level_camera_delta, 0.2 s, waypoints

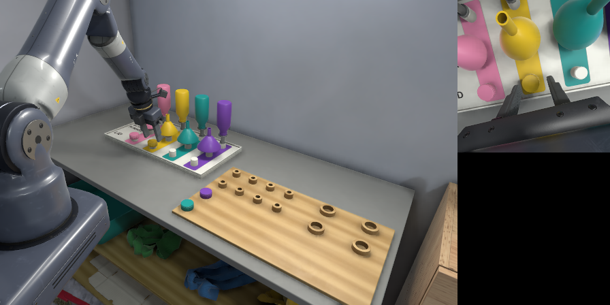R -252 499 1032, 13 97 23, 86 0 -51, 50. Base. Camera 1326, 2 47 88, 100 -4 0

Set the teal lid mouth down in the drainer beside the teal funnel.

R518489465497510501500 B500500500
